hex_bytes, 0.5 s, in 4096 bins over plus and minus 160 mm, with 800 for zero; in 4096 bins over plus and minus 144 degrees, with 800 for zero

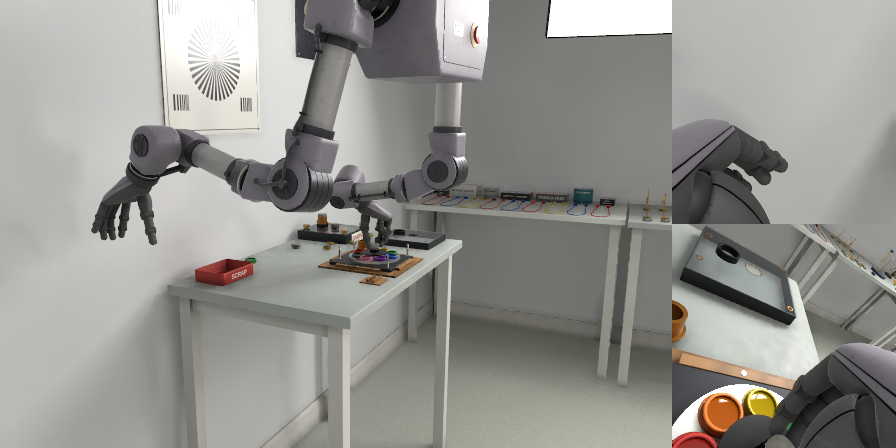R 114 367 1631, -1 100 0, 83 1 56, 23, tips 15 27 125, 22 65 126, 5 65 125, -12 43 55, -28 40 51. L -430 244 1153, 0 100 0, 84 0 -54, 96, tips 15 12 123, 26 -105 124, 5 -106 125, -16 -106 122, -40 -102 103. Base. Camera 434, 0 19 98, 100 0 0

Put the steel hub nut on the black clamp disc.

7FD7E97EC80280049BB007FF7C67FF802830800800832801800800800800800800800800800800800800000800800800800800800800800800800800800800800800800800800
